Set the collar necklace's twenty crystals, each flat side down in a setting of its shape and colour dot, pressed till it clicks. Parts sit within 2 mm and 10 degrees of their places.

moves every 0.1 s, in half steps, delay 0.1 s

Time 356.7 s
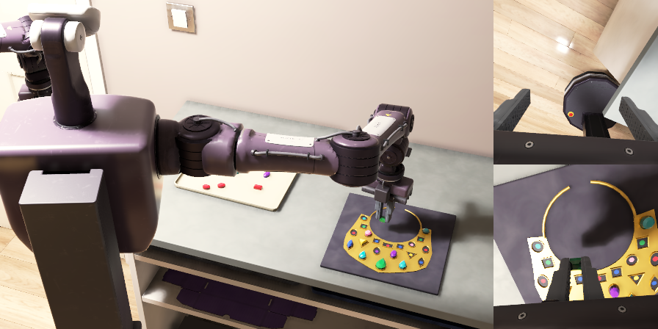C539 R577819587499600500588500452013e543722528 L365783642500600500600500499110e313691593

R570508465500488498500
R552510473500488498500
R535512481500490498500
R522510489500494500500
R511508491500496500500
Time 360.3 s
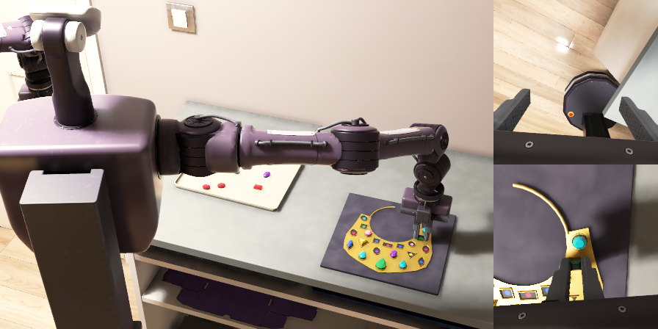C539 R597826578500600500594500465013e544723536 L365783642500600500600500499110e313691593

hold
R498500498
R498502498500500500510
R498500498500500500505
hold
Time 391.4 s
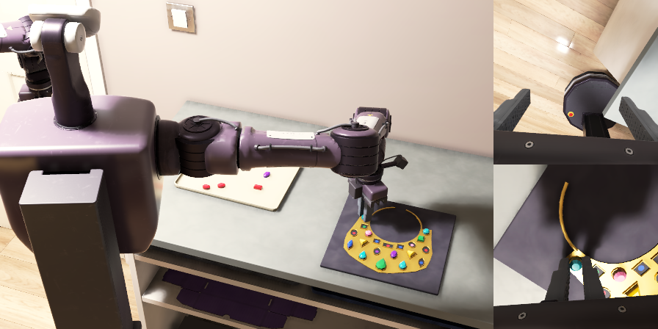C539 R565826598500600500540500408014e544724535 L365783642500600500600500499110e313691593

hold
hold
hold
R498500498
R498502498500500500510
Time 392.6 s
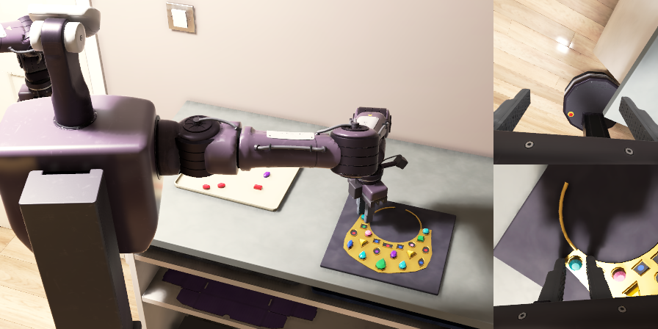C539 R565826598500600500540500408024e544724535 L365783642500600500600500499110e313691593

hold
hold
R498496498
R498486498
R496476499
R489472505500504500500
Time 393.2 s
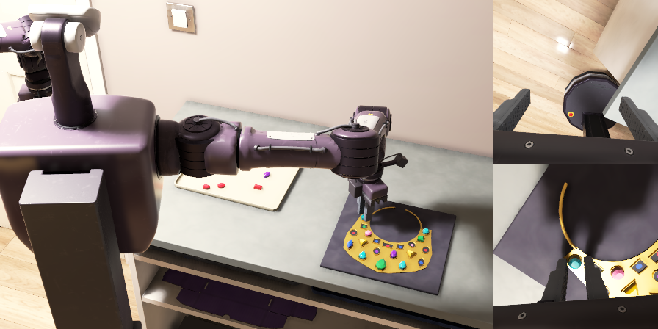C539 R565825598500600500540500408019e544724534 L365783642500600500600500499110e313691593

R480474511500506500504
R464478523500508500500
R448482537500512500500
R432486549500512500500
R421492560500512500500
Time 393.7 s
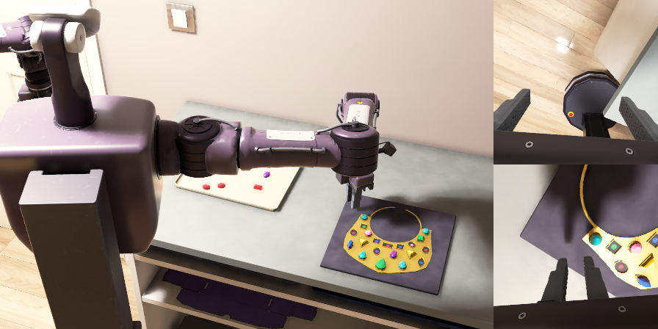C539 R555819605500600500533500406023e544723536 L365783642500600500600500500110e313691593

R414496563498512500500
R415496561500512500500
R415498561500514500500
R415498561500514500500e487496579
R415498561500512500500e482490584
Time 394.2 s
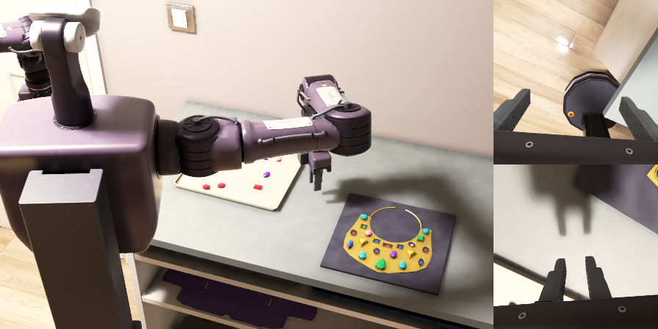C539 R532819623500600500521500402023e543724553 L365783642500600500600500499110e313691593

R416496563502512500500e474496583
R416498563500512500500
R415500561500512500500
R415498561500512500500
R415496561500512500500
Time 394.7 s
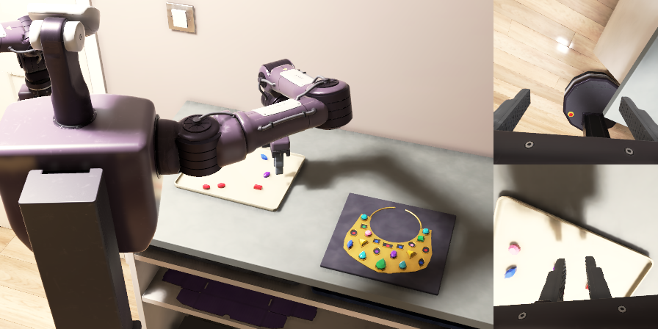C539 R509819641500600500509499400023e536723575 L365783642500600500600500500110e313691593

R415496561502512500500
R415498561502512500500e437500578
R415500561500512500500e425492576
R414498563502512500500e421494576
R417500561502514500500e416504565
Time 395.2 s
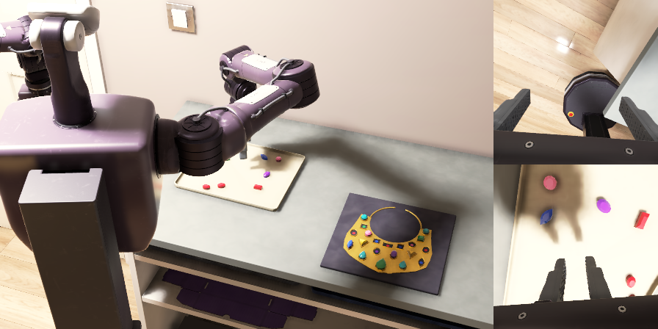C539 R486819658500600499497499400023e520723595 L365783642500600500600500500110e313691593

R419504559500514500500
R426508552500512500500
R439514544502512500500
R455516532502510500500
R469518522502510500500
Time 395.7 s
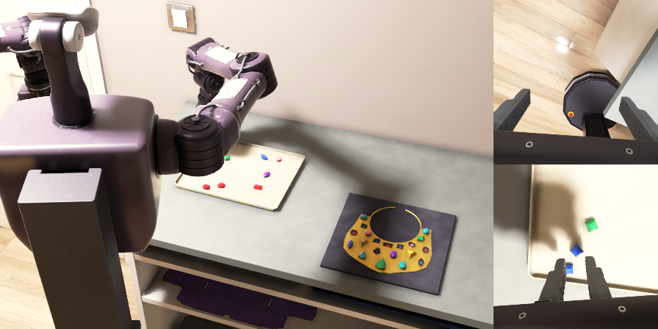C539 R466822673500600499485499401023e497726609 L365783642500600500600500500110e313691593

R480518511502508500500
R489514505500504500500
R496506501
hold
hold
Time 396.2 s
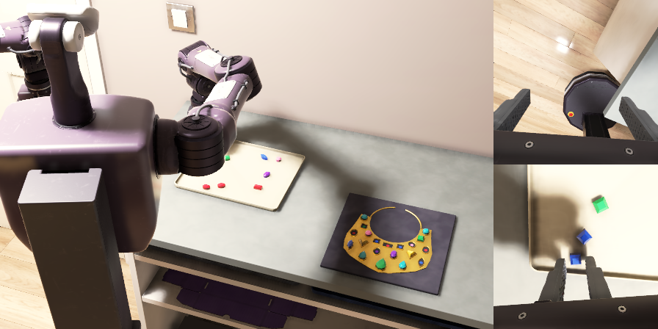C539 R462825677500600499480499402023e488730612 L365783642500600500600500499110e313691593

R503498496
hold
hold
hold
R503500494
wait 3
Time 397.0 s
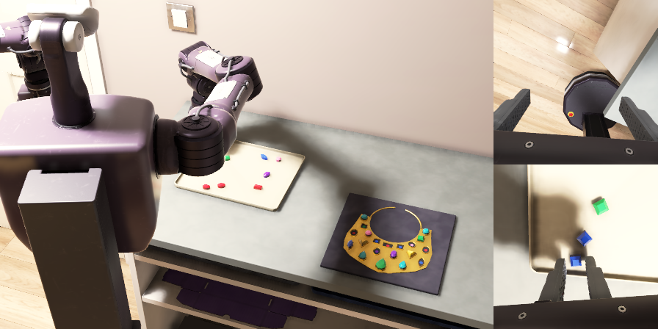C539 R462826677500600500480500402023e489730612 L365783642500600500600500499110e313691593

R501504496
R501510496
R501510496
R501506496
hold
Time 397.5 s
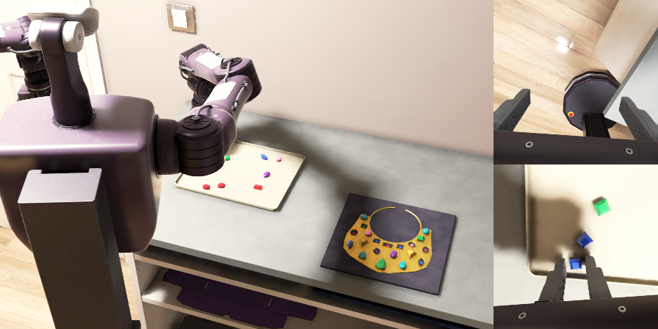C539 R462828677500600500480500402023e488731612 L365783642500600500600500499110e313691593

hold
R501498496502500500477
hold
hold
hold
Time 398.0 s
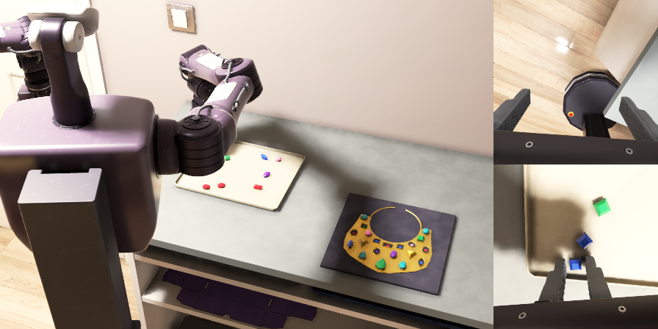C539 R462828676500600500480500402022e489731612 L365783642500600500600500499110e313691593

hold
hold
R501496496
R501486496
R503474494
R510468489
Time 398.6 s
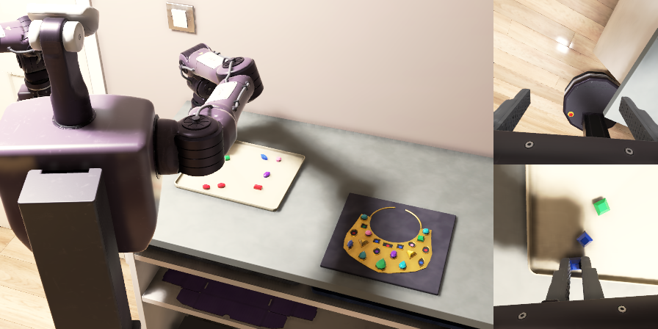C539 R462826676500600500480500402013e489731612 L365783642500600500600500500110e313691593

R519468480498502500500
R533472466500504500500e544476488
R549478452e564468479
R566486437500502500500e578474463
R575492426498504502500
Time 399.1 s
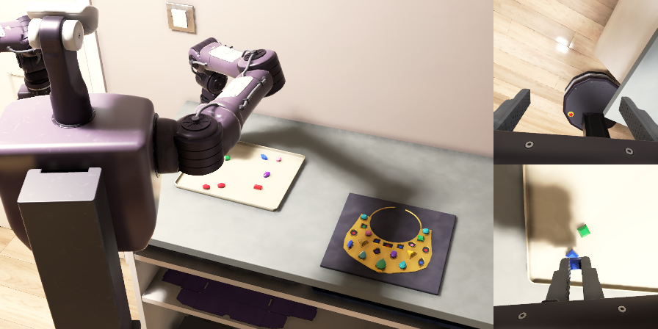C539 R473819666500600501478501402013e507722605 L365783642500600500600500499110e313691593

R582496423498504502500
R581498425
R580498422500502500500
R578498422500504500500
R579500424498504500500
